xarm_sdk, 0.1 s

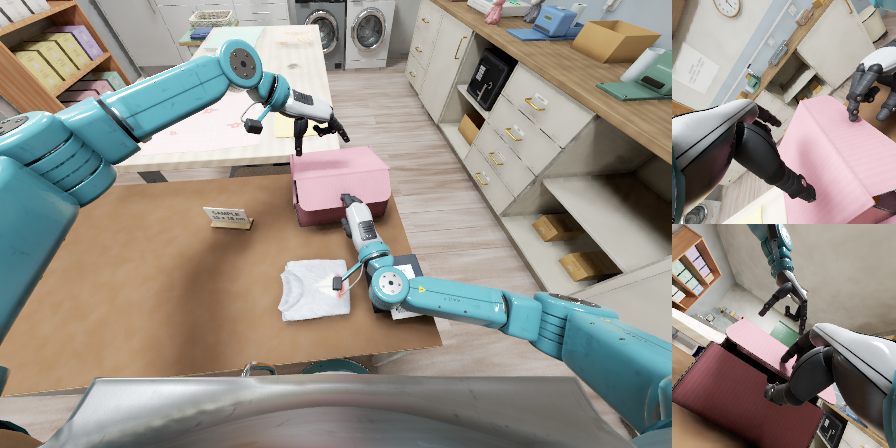R 489 -21 931, 77 28 -56, 57 6 82, 28, tips 15 17 124, 15 76 125, 6 44 75. L 601 31 1039, 16 -15 -98, -19 96 -18, 72, tips 16 12 123, 15 -106 123, 6 -44 74. Base. Head 0 54. Camera 137 0 1364, 58 0 -81, 0 -100 0
right.set_servo_cartesian([488.5, -21.0, 931.4, 124.7, -6.7, 105.5])
right.set_gripper_position(247)
right.move_thumb(15.1, 17.2, 124.2)
right.move_index(14.8, 76.5, 125.0)
right.move_middle(5.9, 43.8, 74.6)
left.set_servo_cartesian([601.0, 31.1, 1039.4, -169.5, 7.3, -167.3])
left.set_gripper_position(637)
left.move_thumb(15.5, 12.3, 122.7)
left.move_index(15.2, -105.8, 123.4)
left.move_middle(6.3, -43.5, 74.0)
base.move(0.0, 0.0, 0.0)
head.move(-0.1, 54.4)

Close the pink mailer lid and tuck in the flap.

right.set_servo_cartesian([488.7, -20.9, 931.1, 124.7, -6.7, 105.4])
right.set_gripper_position(244)
right.move_thumb(14.9, 17.5, 124.0)
right.move_index(14.9, 76.4, 125.5)
right.move_middle(5.8, 43.8, 74.7)
left.set_servo_cartesian([610.0, 50.4, 1033.2, -165.6, 8.4, -164.9])
left.set_gripper_position(635)
left.move_thumb(15.4, 12.7, 123.5)
left.move_index(15.4, -105.0, 123.6)
left.move_middle(6.2, -43.9, 74.3)
